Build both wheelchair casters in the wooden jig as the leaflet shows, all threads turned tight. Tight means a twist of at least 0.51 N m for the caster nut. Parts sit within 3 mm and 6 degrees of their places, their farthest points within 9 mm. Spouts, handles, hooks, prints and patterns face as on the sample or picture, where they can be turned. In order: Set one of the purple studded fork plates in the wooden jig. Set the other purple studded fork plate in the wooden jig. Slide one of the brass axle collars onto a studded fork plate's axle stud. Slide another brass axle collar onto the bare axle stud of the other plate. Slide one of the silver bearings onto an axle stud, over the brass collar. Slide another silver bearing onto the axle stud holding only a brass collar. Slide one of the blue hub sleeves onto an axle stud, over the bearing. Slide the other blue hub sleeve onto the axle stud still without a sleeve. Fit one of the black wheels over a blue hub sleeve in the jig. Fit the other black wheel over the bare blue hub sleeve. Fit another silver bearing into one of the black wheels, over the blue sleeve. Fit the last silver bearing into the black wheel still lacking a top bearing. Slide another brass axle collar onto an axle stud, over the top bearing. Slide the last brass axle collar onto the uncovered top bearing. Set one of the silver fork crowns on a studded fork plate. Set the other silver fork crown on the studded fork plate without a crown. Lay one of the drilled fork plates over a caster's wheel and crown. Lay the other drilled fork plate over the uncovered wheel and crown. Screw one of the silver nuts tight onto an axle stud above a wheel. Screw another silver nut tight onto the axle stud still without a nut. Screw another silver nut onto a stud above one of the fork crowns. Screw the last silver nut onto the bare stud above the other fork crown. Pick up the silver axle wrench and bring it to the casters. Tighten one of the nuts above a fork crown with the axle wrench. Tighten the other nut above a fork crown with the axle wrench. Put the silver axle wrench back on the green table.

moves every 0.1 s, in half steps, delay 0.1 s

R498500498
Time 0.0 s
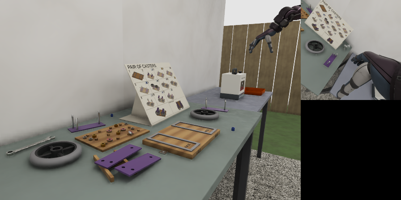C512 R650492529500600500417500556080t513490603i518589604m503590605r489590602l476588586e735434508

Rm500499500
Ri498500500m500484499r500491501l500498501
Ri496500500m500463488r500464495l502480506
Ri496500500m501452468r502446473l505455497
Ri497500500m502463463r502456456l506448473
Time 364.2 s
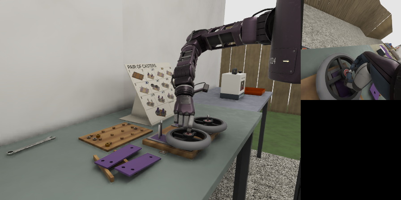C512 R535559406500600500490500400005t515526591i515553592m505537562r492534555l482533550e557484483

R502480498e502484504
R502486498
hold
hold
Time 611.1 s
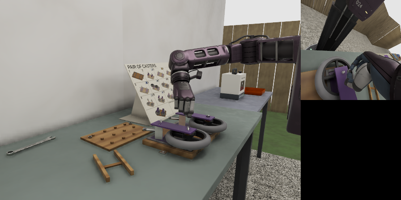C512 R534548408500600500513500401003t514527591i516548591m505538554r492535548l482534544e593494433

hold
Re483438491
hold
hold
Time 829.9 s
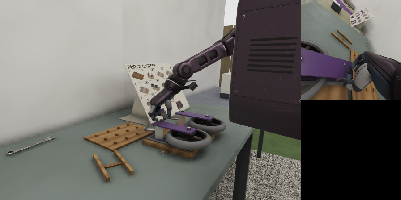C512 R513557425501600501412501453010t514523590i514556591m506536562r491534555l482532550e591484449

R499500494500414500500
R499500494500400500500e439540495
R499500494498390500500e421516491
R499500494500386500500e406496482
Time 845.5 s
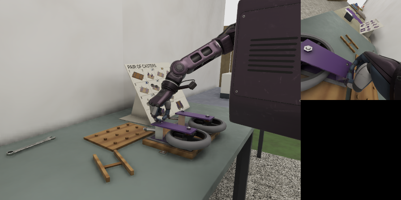C512 R514557425501600501415501448003t514527590i515548592m505537556r492534551l482533546e588478448

R502500500500546500500e485456487
R502502498498540500500m500501498r500501498l500501499e506496499
R504502498500544500500
R504500500500552500500
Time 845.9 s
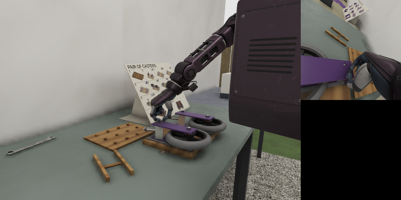C512 R514557425501600500403501474003t515527590i515548592m505537554r492534549l482533544e587474447

R504500502502564500500
R504500502502576500500
R504500502502592500500r499501499l500501499
R506500499502604502500e448532499
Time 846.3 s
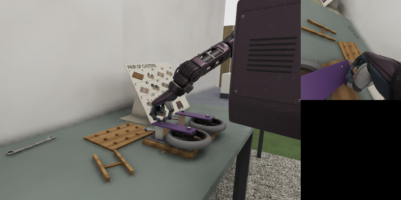C512 R514557425501600500402501517003t515527590i515548593m505538553r492535548l482534544e592486449

R506502497502612502500e413496492
R506502495500614500500e375446471
R506500497502588500500e388430464
R504500498504546500500
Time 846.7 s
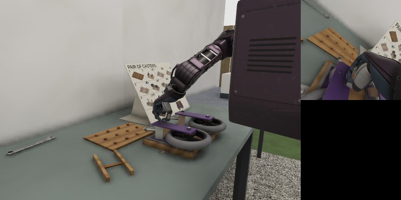C512 R514557425500600499441501581003t515527590i515548593m505538553r491536547l482535543e576485447

hold
hold
Rt499504499i502491495
R504498498t499502500i501496498e498490496
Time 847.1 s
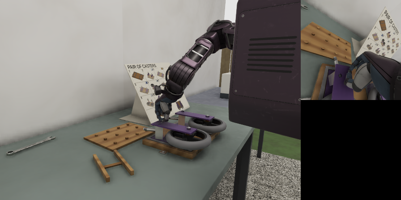C512 R515557426500600500458500591003t515527590i515548593m505538553r491536547l482535543e568480444

Rt499500500i500501500e495484494
Rt500498500i499503500
R502498496500492500500t500495501i499505500e502488498
R498500498500454500500t500495500i499509499m500499503r500500501l500500501e531484507
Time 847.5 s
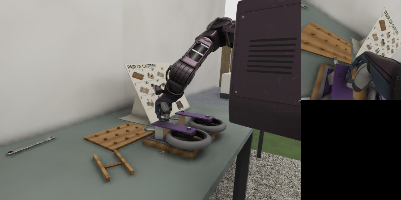C512 R515557426500600500458500591004t515526590i515549593m505538553r491536547l482535543e568478443

R496500498500412498500t500498500m500499506r501497503l500499503e576500523
R498500498500390500500i500504499m500499506r500498505l501498504e611532532
R498500498500386500500m500500505r500499503l501499504e611540526
R498498500500396502500t499500500i500499500m500500504r500500502l500500503e583522513
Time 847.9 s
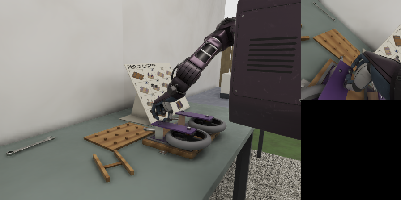C512 R515557425502600500419501559011t515523590i514557592m505537558r492534550l482534545e580479447

R496498498500410502500r500500502l500500502e549504504
R496498496500424500500e520494500
R496498496500436500500r500500502l500500501e502486498
R496498498498446500500r500500502l500500501e492486497
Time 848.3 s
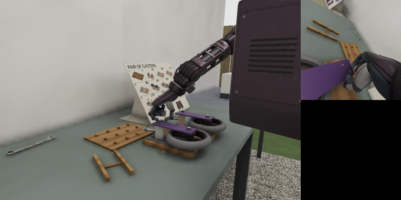C512 R514557425502600501400502497011t514523590i514556592m505537562r492534553l482533548e591481448

R496500498500450502500e496506500
R498500498500450502500e507532505
R500500496500448500500r500500501l501500501
R502500496500440500500
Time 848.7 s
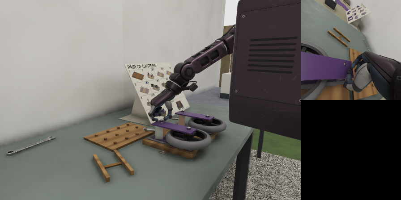C512 R513557425501600501408501461011t514523590i514556592m505537562r492533555l482533549e591482449

R499500494500432500500
R499500494500414500500
R499500494500400498500e439540495
R499500494500390500500e419516491
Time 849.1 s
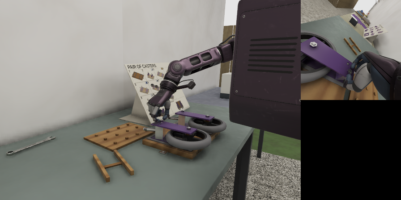C512 R514557425501600501437501423011t514523590i514556592m505537562r492533555l482533550e588492449

R499500494500386500500e406496482
R501498494500382500500
R501498494500390498500
R502500498500430498500e419434465
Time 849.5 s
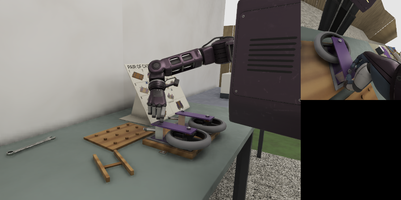C512 R514557424500600500512500401011t514523590i514556592m505537562r492533555l482533550e571495446

R500498502502472500500
hold
hold
hold
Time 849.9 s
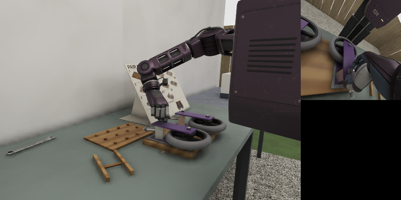C512 R514557424501600500542500409011t514523590i514556592m505537562r492533555l482533550e560486442

hold
R499498494t500505500i500495500
R501496492
R501498494i501495500
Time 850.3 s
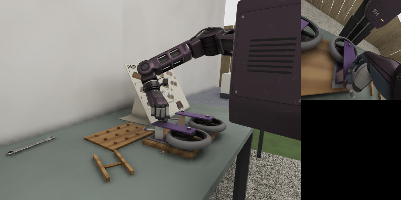C512 R514557424501600500542500409008t514525590i515554592m505537562r492533555l482533550e560486442

Rt500498500i500495500
Ri501495500
Ri501495500
Ri501495500
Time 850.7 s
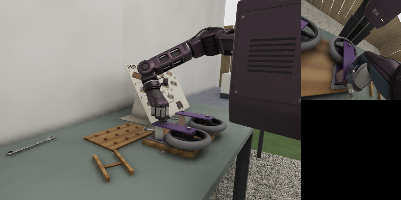C512 R514557424501600500542500409005t514524590i515549592m505537562r492533555l482533550e561486442

R500500498500508502500i500495500
R500500498502546502500t501502499i500498498e533496515
R498500500502588500500t501505498i501497497m500500499r500501498l500500498
R498500502500612500500t501508497i501495495m500500497r500500497e591510532
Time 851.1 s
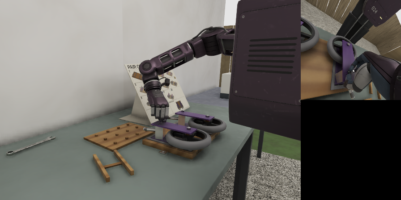C512 R514557423500600501531501405005t514524590i516545592m505537562r492533555l482533550e563486443

R500500502500616502500t501506498i501494496e603514529
R500500502500614502500t501506498i502492496m500500497r500500498l501500498
R500500500498608502500t501505498i502492496m500500497r500500498
R502500500498594502500r500500498l501500498e550470502
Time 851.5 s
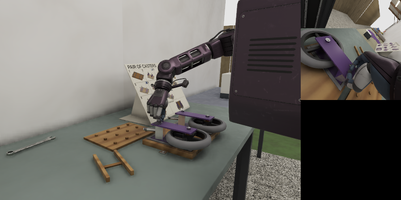C512 R513557424500600502453502412003t514526590i516547592m506537559r492534553l482533548e581486448

R502500500500580500500e534470499
R502500500500566500500m500500497r500500498l500500498e514466495
R502500498500556502500e499460492
R504500496498548500500e504478496
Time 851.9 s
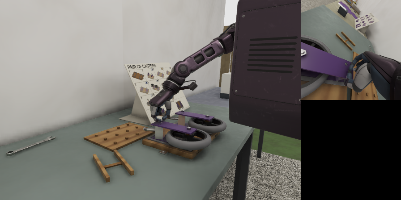C512 R513557425501600501412501452003t514527590i517547592m506537556r492533551l483533546e588479448

R504502496498546500500m500501498r500501498l500500498e518518504
R504502496500550500500
R504502498500556500500
R504500498500568500500
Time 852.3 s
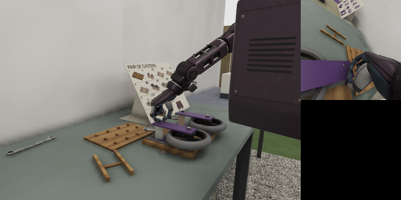C512 R514557425501600500401501485003t514527590i517547592m506538553r492534548l482533544e591480448

R504500498502580502500r499501499l500501500
R504502498502594502500e470542503
R506502497500606500500e429512494
R506502495500616500500e396474487
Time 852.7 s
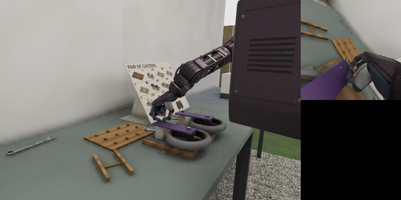C512 R514557425500600500408500538003t514527590i517548592m506538553r491535548l482534543e591491449

R505502493500612500500e368428466
R504500496502576500500e398428465
R504500496504534500500
hold
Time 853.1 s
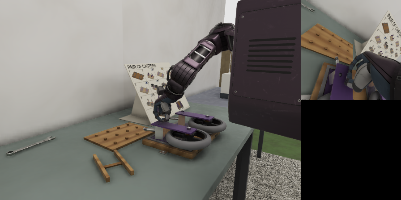C512 R514557425500600500455500589003t514527589i517548592m506538553r491535547l482534543e569481445

hold
hold
R502498496t501502499i500495497e496490496
Rt500501500i500499500e493484495
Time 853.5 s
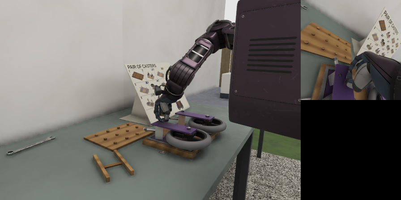C512 R514557425500600500458499591003t515527589i517548592m506538553r491535547l482534543e568480444

Rt500498500i500502500
R502498496500492500500t499496500i500504500e502488498
R500500496500454498500t499494500i499509499m500499502r500500501l500500501e531484507
R498500498500412498500t500497501i499508499m500499505r500498503l501498502e578500523
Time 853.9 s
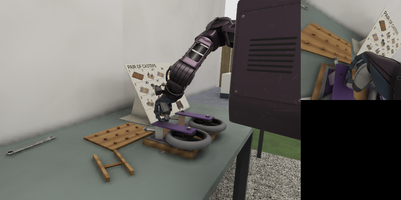C512 R515557425500600500457500590005t515526589i517550593m506538553r491535547l482534543e567477443

R498500498500390500500i498505499m500499506r500499505l500499504e611530532
R498500498500386500500i498501500m500499506e613544528
R496498500500396502500m500500505r500500502l500500502e581524513
R496498498500410502500i499499500r500500502l501500501e549502504
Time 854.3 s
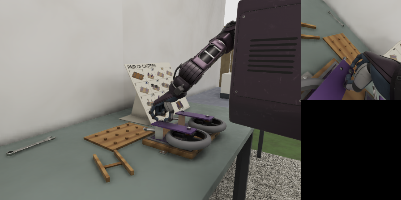C512 R514558425501600500409501542011t515523590i515557592m506536559r491534552l482533547e585481448

R496498496500424500500l501500501e522490500
R498498496500436500500r500500502l500500501e504482498
R498500498500444500500r500500502l500500501e488480495
R496498500500450502500l500500501e494492499
